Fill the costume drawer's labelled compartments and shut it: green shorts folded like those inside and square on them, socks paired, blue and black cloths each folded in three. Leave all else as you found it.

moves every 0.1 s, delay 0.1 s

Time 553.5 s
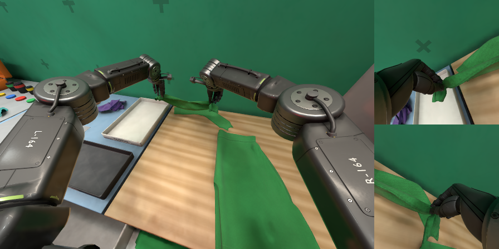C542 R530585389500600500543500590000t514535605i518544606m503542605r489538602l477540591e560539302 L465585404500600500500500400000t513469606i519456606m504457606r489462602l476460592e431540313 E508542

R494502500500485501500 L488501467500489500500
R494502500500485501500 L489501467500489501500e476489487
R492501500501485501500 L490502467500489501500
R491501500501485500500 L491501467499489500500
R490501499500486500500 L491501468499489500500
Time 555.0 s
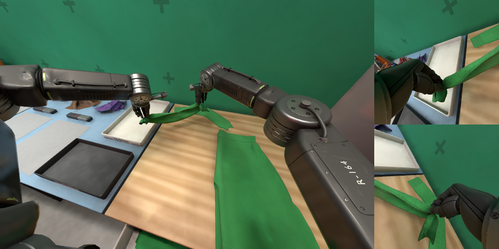C542 R514588391500600500474500597000t514535605i518545606m503542605r489538602l477540591e560546303 L454588361500600501550501413000t513469606i519457606m504457606r489462602l476460592e406526297 E508542

R482501497500485500500 L499501470500489500500e507480493
R482501496500486500500 L500501471500489501500e509480494
R481501496501486501500 L501501471500489501500e511480495
R481501496501486501500 L501501471499489500500e512480495
R483501497501486500500 L501501473499489500500e512481495
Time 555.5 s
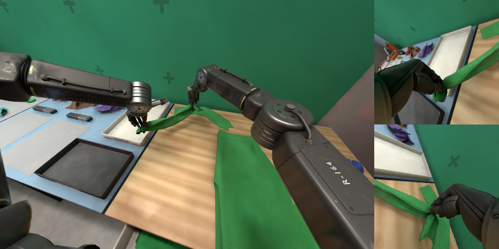C542 R505589390500600500453500588000t514536605i518545606m503542605r489538602l477540591e553549304 L454589348500600501564501423000t513469606i519457606m504457606r489462602l476460592e408517293 E508542

R488501497500490500500 L500500481499492500500e510487497
hold
hold
hold
hold
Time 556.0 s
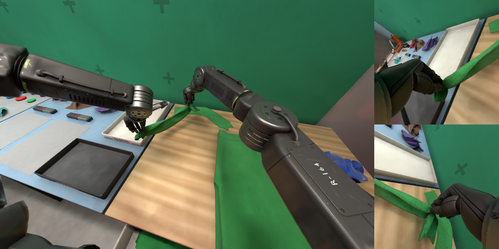C542 R501590390500600500443500582000t514536605i518545606m503542605r489538602l477540591e546550303 L454590342500600500570500429000t513469606i519457606m504457606r489462602l476460592e411512291 E508542

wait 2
R502499497 L502500499
R502499496
hold
R501499497
hold
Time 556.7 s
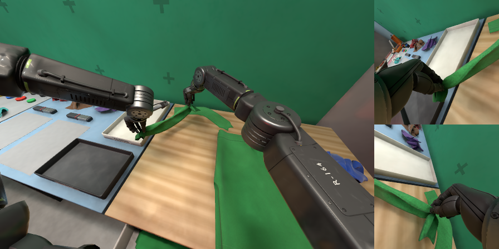C542 R501590389500600500443500582000t514536605i518545606m503542605r489538602l477540591e547550303 L454590342500600500570500429000t513469606i519457606m504457606r489462602l476460592e412512292 E508542

hold
hold
hold
R501506498 L501506499
R501514498 L501513499
R501519498 L501519499
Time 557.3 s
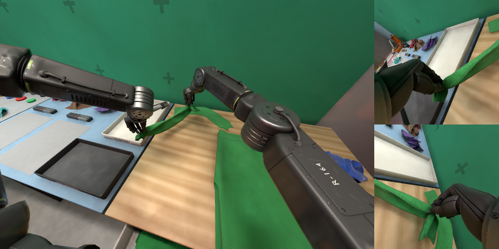C542 R501591390500600500443500582000t514536605i518545606m503542605r489538602l477540591e547550304 L454591343500600500570500429000t513469606i519457606m504457606r489462602l476460592e412512292 E508542

R502519497 L501520498
R505517494 L504517495
R508514489 L507513491
R510512486 L510511488
R511511485 L511511487
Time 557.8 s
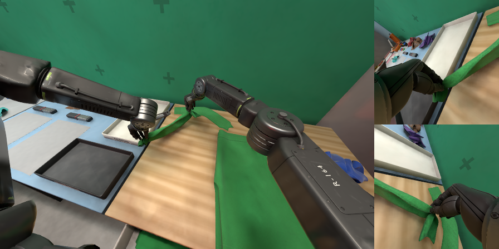C542 R503599388500600500443500582000t514536605i518545606m503542605r489538602l477540591e552555304 L456599341500600500570500429000t513469606i519457606m504457606r489462602l476460592e414515296 E508542

R510511486e524501499 L510512487
R510511487 L510512487e513501508
R510511487 L510511487e518496507
R510511487 L510511487e522492507
R510512486 L510511488e520496507
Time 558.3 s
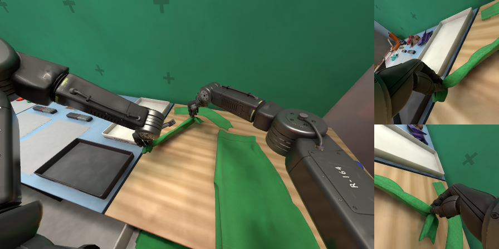C542 R507604382500600501443500582000t514536605i518545606m503542605r489538602l477540591e565555303 L460605335500600500570500429000t513469606i519457606m504457606r489462602l476460592e419516299 E508542

R510512486 L510511487
R509512486 L508512487
R507512485 L506512486
R505512485 L505513485
R505513484 L505513484
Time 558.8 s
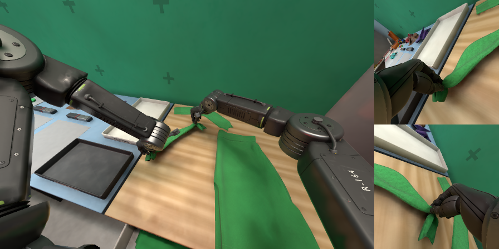C542 R511610376500600500443499582000t514536605i518545606m503542605r489538602l477540591e573557301 L464610330500600500570500429000t513469606i519457606m504457606r489462602l476460592e425516302 E508542

R505513484 L505513484
R505513484 L505512484
R505513484 L505512485
R504513484 L505513485
R505512484 L505513484
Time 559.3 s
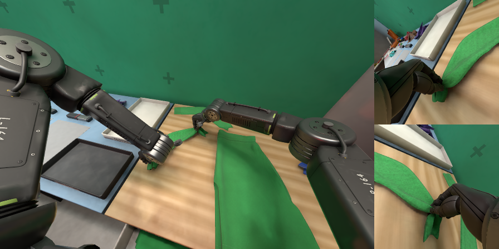C542 R513617370500600500443500582000t514536605i518545606m503542605r489538602l477540591e579558300 L466617323500600500570500429000t513469606i519457606m504457606r489462602l476460592e429519306 E508542

R504511485 L504512485
R503507490 L503508490e511505504
R501504494 Le506501502
R501501498
hold
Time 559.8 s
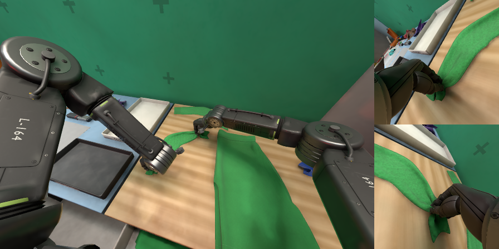C542 R514620365500600500443499582000t514536605i518545606m503542605r489538602l477540591e583560298 L467621319500600500570500429000t513469606i519457606m504457606r489462602l476460592e434522309 E508542

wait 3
R500500500
R499500500 L499500499
R499500500
hold
hold
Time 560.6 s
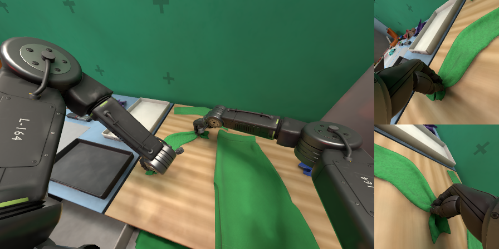C542 R514621366500600500443500582000t514536605i518545606m503542605r489538602l477540591e583560298 L467621319500600500570500429000t513469606i519457606m504457606r489462602l476460592e434522309 E508542

hold
E501501
E508511
E515523
E518527
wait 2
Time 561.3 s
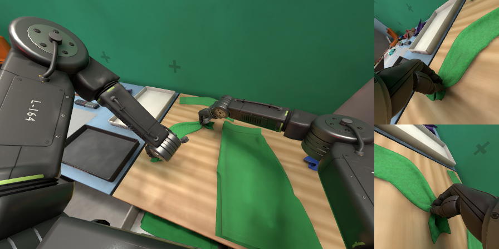C547 R522619366500600500448500585000t514536605i518545606m503542605r489538602l477540591e587559294 L472619322500600500566500425000t513469606i519457606m504457606r489462602l476460592e438521313 E511547

hold
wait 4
R500502499t504538476i497476488m501491495r500501500l499501501 L500502499t506459475i496524487m500512493r500498500l500499500
R500504499t501520490i499492497m500503499r499511502l497508502 L500504499t503477489i498509495m499500497r500492501l498493502
Rt499491499i500512500m500517501r498523502l498523502 Lt500506499i499487500m499487499r498480501l498480502
Rt498475500i499519500m500522501r500524501l500524500 Lt500522499i500477500m500477500r499475500l500474500
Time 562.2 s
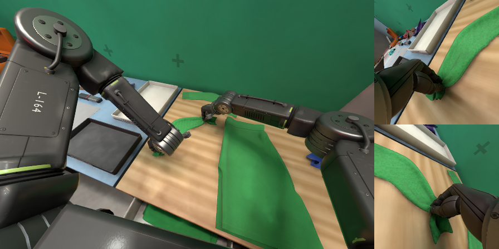C548 R524619366500600500449500586000t514536605i518546607m503542605r489541603l476542592e587559293 L473619322500600500565500424000t512468605i518456606m503456606r489459602l476458592e439521315 E512548

Rt499471500i499523498m501519500r500519499l502518499 L500501500t500525499i499480499m501480499r500482500l502481499
Rt500480499i499521497m501515499r502510498 Li499480498m501485500r502491499
Rt500493499i499516497m501510499l501506499 Lt500506500i498486498m500491500r501494499l502495499
Rt500499500m500508500r501502499 Li499490498m500495500
Ri500501500 Li500497500
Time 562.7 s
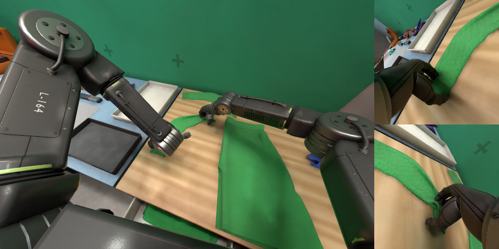C548 R524620366500600500449500586048t513510604i517572604m504569605r489568602l476568593e587559293 L473620322500600500565500424048t512491604i517429604m504431605r490435602l476432593e440521315 E512548

Ri501495502 Lt500497500i501502501r500501500
Ri501493502m500500501 Lt501492499i501507501m500502500r500503500l500503500
R500500499m500499500 Lt501486498i500510501m500504500
Rm500498500 Lt501483497i500511500m500506500
Ri500498500m500498500 Lt500490499i500507500m500505500r500503500l500503500
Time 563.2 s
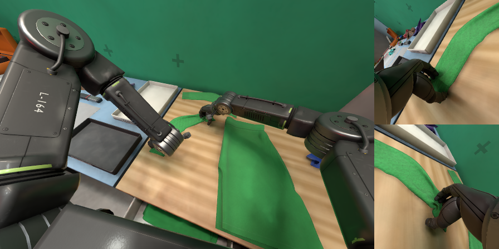C548 R524620366500600500449500586048t512510604i518570605m504572605r489568602l476570592e587559293 L473620322500600500565500424039t513483604i517431605m504431605r489434602l477433592e440521315 E512548

Rm500497500 Lt500497500i500504500m500505500r500505500l500505500
Ri500498500 Lt500502501r500506500l500505500
Lt500503501m500503500r500505500l500505499
Rm499498501 Lt500503501
Lt500503501r500502500l500502500
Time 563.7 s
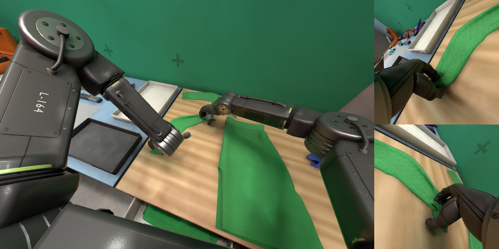C548 R524620366500600500449499586046t512510604i518568605m504569605r489568602l476570592e587559293 L473620322500600500565500424024t513475603i517438605m504438605r489441602l477439592e440521315 E512548

hold
Lr500501500l500501500
Rm500499500
Lt500501500
R500499499 L500499499
R500493499 L500492499e504489495
R500486499i500500501 L500485499t500501500e507479490
R500480498i500501500 L500480499e504477488
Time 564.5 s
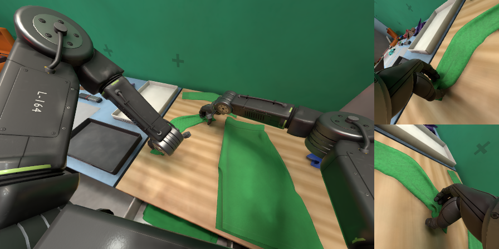C548 R524619366500600500449500586045t512510604i518567605m503568605r489568602l476570592e587559293 L473618322500600500565500424027t513478604i517438605m504439605r489443602l477442591e440520314 E512548

R502478499500501500500m500501500 L500479500500501500500t500509500i500496500m500495500r500491500l500490500
R509478501500507500500 L501479509500504500500t500511500i500494500m500493500r500489500
R516479503500513500500 L503479518500508500500r500490500
R522479504500517500500 L504479525500511500500l500496500
R524479504500518500500 L504479527501512500500
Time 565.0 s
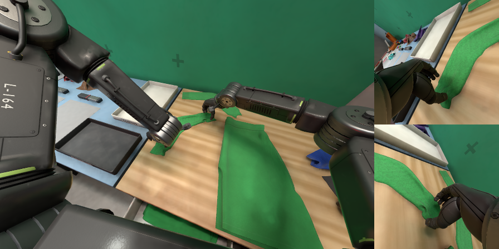C548 R527609367500600500458500591046t512510604i518568605m503568605r489568602l476570592e590554293 L474609326500600500560500420043t513489604i517433605m504432605r489432602l477432592e438511309 E512548

R525479503500519500500 L504479527501512500500l500498500e481496492
R524478503500519500500 L503479527501511500500
R524479504500518499500e504484496 L503479527500511500500
R522480504500517499500 L503480525500511500500e484500494
R515486502500512500500 L503486517e488503498
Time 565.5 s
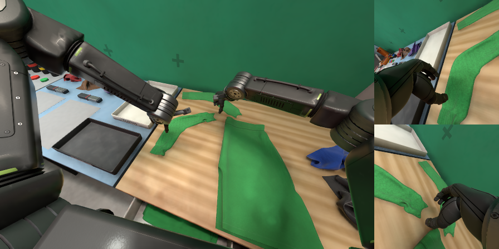C548 R539600369500600500486500599046t512510604i518568605m503568605r489568602l476570592e593547290 L476600339500600500545500411045t513490604i517432605m504432605r489431602l477430592e429508305 E512548

L501493508501504500500
L500498501
hold
hold
R500499499
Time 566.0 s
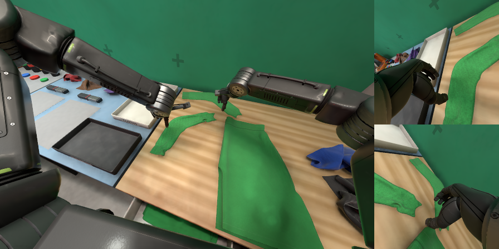C548 R541597369499600500494500600046t512510604i518568605m503568605r489568602l476570592e594545290 L476597343500600500540500408045t513490604i517432605m504432605r489431602l477430592e426509304 E512548

B500500499
B504501489
B509502472
B514502457
B515502452
B513502459
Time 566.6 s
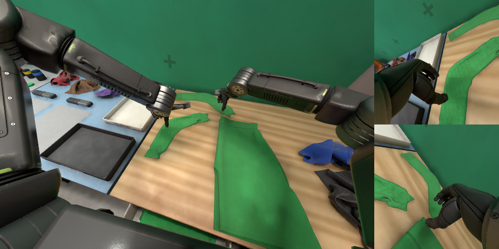C548 R542597370500600500494500600046t512510604i518568605m503568605r489568602l476570592e594545290 L476597343500600500540500408045t513490604i517432605m504432605r489431602l477430592e427509304 E512548

B508502477
hold
hold
hold
hold
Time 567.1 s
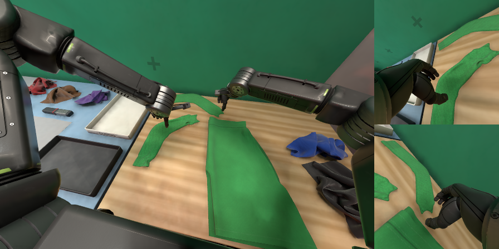C548 R541597369500600500494500600046t512510604i518568605m503568605r489568602l476570592e594545290 L476597342500600500540500408045t513490604i517432605m504432605r489431602l477430592e426509304 E512548

hold
hold
hold
R499499499500501500500 L500499502500501500500
R498501504500506500500 L499501518500504500500e491515507
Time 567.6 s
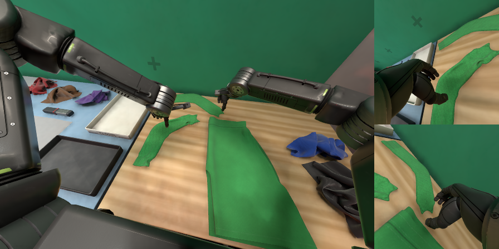C548 R541597369499600500494500600046t512510604i518568605m503568605r489568602l476570592e594545290 L476597342500600500540500408045t513490604i517432605m504432605r489431602l477430592e426509304 E512548

R497504509500511500500 L499504536500508500500e484528512
R495505513500515500500 L497506549500511500500e479539515
R494506514500516500500 L496506553500512500500e480543514
R494505513501516500500 L496505553501512500500e482545513
R495504513501516499500 L496505553501512499500e490541512
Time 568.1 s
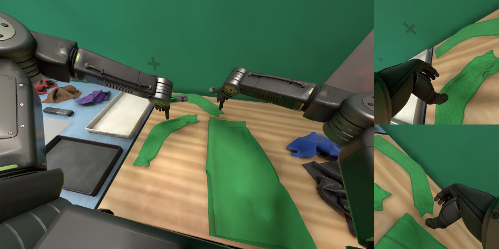C548 R540599374499600500510500599046t512510604i518568605m503568605r489568602l476570592e588545293 L476599358500600499528499404045t513490604i517432605m504432605r489431602l477430592e420520308 E512548

R496504513500516499500 L496505553501512499500e497536512
R495505513500516500500 L497505553501512500500e505527511
R495505513500516500500 L497505553502511500500
R496505513501516500500 L498505553502512500500
R496505513501516500500 L498505553501512499500
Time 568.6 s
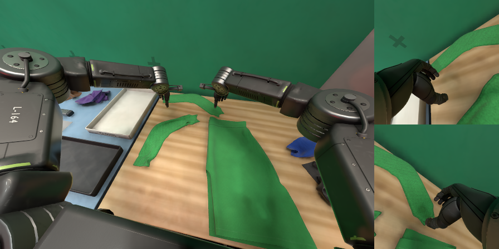C548 R537602380500600500535501594046t512510604i518568605m503568605r489568602l476570592e576547298 L474602382500600499510499401045t513490604i517432605m504432605r489431602l477430592e419535313 E512548

R496505513501516499500 L498505553501512499500
R495505513500516499500 L497505553501512500500
R495506512500515500500 L498506550502511500500
R497512507500511500500 L499512534502508500500
R499520502 L500520515
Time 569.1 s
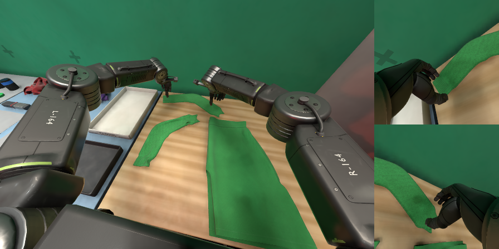C548 R535604387500600500557500582046t512510604i518568605m503568605r489568602l476570592e560551301 L472604407500600499492499400045t513490604i517432605m504432605r489431602l477430592e433546319 E512548

R500525499 L501524503
R501525498 L501524499
R501517498 L501516498
L500508498
hold
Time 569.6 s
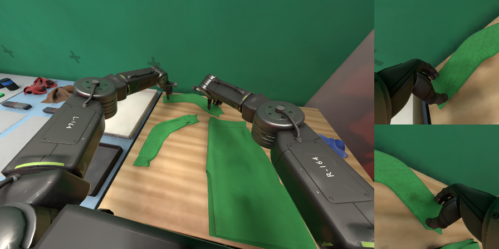C548 R535614388500600500561500579046t512510604i518568605m503568605r489568602l476570592e554558301 L472614411500600500488500401045t513490604i517432605m504432605r489431602l477430592e438554321 E512548

hold
hold
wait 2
R501499497 L501498498
L502498497
hold
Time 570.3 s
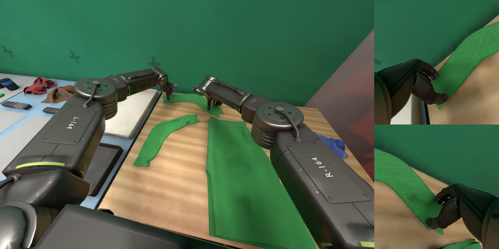C548 R535615388500600500561500579046t512510604i518568605m503568605r489568602l476570592e554558301 L472615411500600500488500401045t513490604i517432605m504432605r489431602l477430592e438554321 E512548

hold
hold
R501501498 L500501499
R501504499 L500504499
R501506499 L500506500
R501507500 L500507500
